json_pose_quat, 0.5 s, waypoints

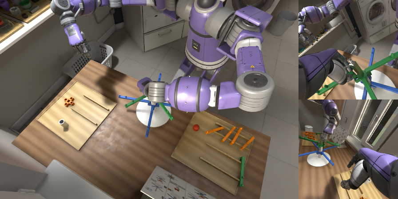R 515 -297 317, -17 20 -97, 46 88 10, 29, tips 15 16 124, 15 77 126, 7 43 74, -10 40 66. L 420 36 229, -9 -5 -100, 19 98 -7, 7, tips 15 -36 124, 24 -58 125, 7 -58 125, -10 -43 56. Base. Camera 713 375 918, -34 -39 -86, -74 67 -1
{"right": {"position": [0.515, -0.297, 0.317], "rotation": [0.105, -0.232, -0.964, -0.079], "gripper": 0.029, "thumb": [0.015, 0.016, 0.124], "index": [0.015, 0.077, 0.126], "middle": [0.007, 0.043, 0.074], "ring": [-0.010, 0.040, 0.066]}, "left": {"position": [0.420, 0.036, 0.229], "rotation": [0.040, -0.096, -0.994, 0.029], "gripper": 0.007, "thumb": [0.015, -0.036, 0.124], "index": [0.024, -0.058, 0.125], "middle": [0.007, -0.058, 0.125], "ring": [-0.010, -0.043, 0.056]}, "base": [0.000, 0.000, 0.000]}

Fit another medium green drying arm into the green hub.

{"right": {"position": [0.515, -0.296, 0.317], "rotation": [0.107, -0.232, -0.964, -0.078], "gripper": 0.028, "thumb": [0.015, 0.016, 0.125], "middle": [0.007, 0.043, 0.073], "ring": [-0.010, 0.040, 0.065]}, "left": {"position": [0.422, 0.036, 0.215], "rotation": [0.023, -0.075, -0.997, 0.017], "gripper": 0.000, "thumb": [0.018, -0.060, 0.114], "index": [0.022, -0.048, 0.120], "middle": [0.006, -0.046, 0.119]}}
